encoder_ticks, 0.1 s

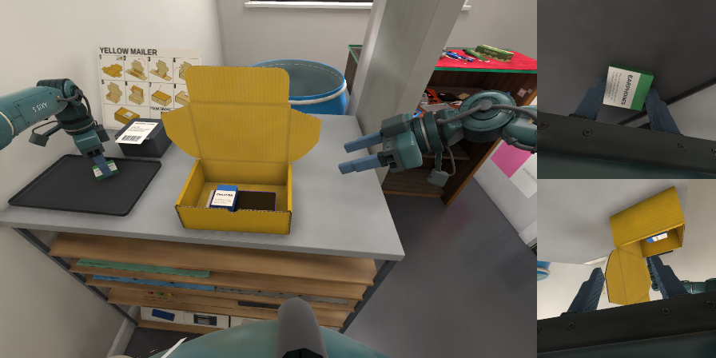R joints 101 56 -106 102 -44 38 -52, 507 -115 1007, 21 79 -58, -96 27 1, 64. L joints 89 42 -110 28 -71 80 -62, 574 518 872, 0 0 -100, 72 69 0, 53. Torso joints 366. Base. Head 6 43. Camera 112 8 1299, 73 7 -68, 10 -100 0
3193,2683,837,3207,1542,2481,1454,64,3057,2521,793,2362,1235,2954,1346,53,366,0,0,2048,2113,2536

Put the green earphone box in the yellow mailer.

3193,2683,836,3208,1542,2480,1454,64,3104,2548,787,2422,1219,2978,1372,43,366,0,0,2048,2114,2537
